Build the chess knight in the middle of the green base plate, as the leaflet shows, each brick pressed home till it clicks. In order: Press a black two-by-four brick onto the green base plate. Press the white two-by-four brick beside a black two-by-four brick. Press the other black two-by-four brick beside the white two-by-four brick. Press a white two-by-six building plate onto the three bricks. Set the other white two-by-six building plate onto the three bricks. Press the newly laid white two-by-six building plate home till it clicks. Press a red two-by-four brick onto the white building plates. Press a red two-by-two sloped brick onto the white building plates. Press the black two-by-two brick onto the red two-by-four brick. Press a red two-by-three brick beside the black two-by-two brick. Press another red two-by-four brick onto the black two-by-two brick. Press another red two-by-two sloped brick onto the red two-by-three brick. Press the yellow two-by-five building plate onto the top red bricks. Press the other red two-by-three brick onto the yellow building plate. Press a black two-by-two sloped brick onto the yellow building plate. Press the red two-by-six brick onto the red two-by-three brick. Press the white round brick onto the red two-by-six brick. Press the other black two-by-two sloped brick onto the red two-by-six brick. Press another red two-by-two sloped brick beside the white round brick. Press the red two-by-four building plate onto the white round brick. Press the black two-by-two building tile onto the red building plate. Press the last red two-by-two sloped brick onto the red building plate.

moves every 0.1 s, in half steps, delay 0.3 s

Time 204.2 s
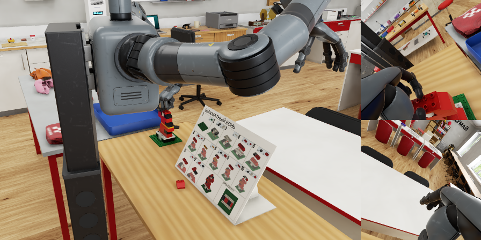C523 R595557473500600500595500530096t517487622i529606623m506607625r482607621e531534392 L481650619501600500569500573007t517471606i525438608m506456566r487458558e448537622

hold
hold
L498516502t501498500i500503500
L498502500t500500501i500501500
L498490500t500501500i500499500
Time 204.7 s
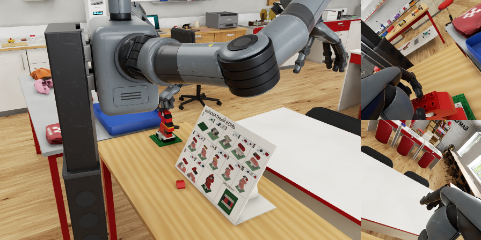C523 R595557473500600500595500530096t517487622i529606623m506607625r482607621e531534392 L481650619501600500568499573007t517471606i525438607m506456566r487458558e449537622

L498474500t500502500i500498499
L496450499t500503499i500497499
L490436500t500507501i501493501m500500503r500501503
L473438514t501509502i501489502m500500506r500501505
